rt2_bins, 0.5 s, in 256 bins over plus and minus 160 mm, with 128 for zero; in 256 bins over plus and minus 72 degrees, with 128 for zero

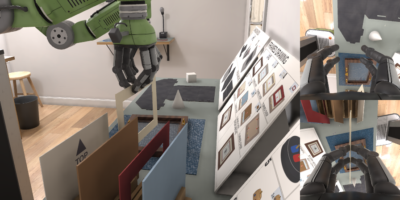R 522 -111 203, -1 0 -100, -99 14 1, 0, tips 18 -4 146, 18 7 146, -18 5 146, -18 -5 145. L 430 263 146, 0 0 -100, 100 8 0, 54, tips 18 35 146, 18 -35 147, -18 -35 146, -18 35 146. Base. Camera 725 -710 383, -26 91 -33, 96 26 -4

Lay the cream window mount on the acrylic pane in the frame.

0 105 171 105 127 91 145 254 128 128 128 128 128 128 128 128 128 128 128 128 128 128 128 128 128 128 146 128 128 128 128 128 128 128 128 128 128 128 128 128 128 128
